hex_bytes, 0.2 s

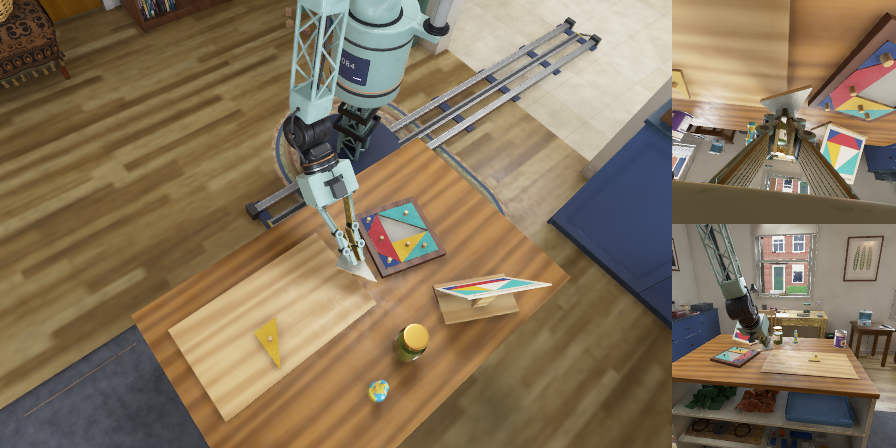R 132 995 486, 39 69 -61, 83 1 55, 9. Base. Camera 1099, 7 86 50, 100 -9 0

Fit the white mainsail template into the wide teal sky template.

8249957D66A68006B8F53800800800
